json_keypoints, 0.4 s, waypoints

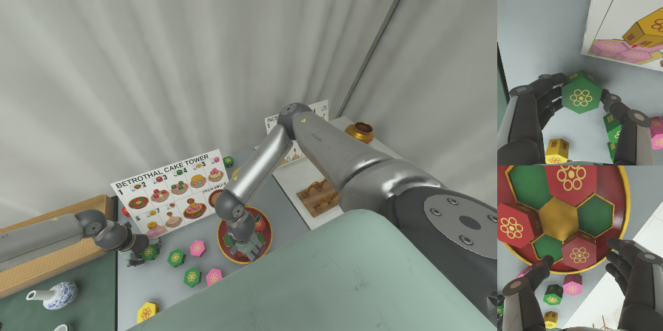R 265 -77 103, 0 0 -100, -86 -50 0, 81, tips 0 -51 145, 23 48 147, 0 48 146, -23 49 147. L 423 282 32, -1 0 -100, 13 -99 0, 53, tips 0 37 145, 23 -30 146, 0 -33 146, -23 -31 146. Base. Camera 123 -31 788, 56 -26 -79, -42 -91 0
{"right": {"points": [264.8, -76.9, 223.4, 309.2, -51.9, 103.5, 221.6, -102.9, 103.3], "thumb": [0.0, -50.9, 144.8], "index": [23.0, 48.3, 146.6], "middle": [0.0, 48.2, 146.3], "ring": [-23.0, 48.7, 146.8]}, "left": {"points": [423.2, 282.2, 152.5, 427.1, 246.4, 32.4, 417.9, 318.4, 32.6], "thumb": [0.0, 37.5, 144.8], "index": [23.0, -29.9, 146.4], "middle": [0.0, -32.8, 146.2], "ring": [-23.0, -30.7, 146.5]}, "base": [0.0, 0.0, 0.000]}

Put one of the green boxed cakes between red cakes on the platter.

{"right": {"points": [294.4, -105.3, 236.4, 344.7, -89.4, 116.7, 245.7, -121.4, 116.1], "thumb": [0.0, -52.9, 144.7], "index": [23.0, 49.6, 146.5], "middle": [0.0, 49.6, 146.2], "ring": [-23.0, 49.9, 146.8]}, "left": {"points": [423.5, 282.0, 155.9, 426.6, 254.0, 35.8, 419.4, 310.4, 35.9], "thumb": [0.0, 27.8, 143.3], "index": [23.0, -25.3, 145.6], "middle": [0.0, -24.5, 145.6], "ring": [-23.0, -25.5, 145.5]}}
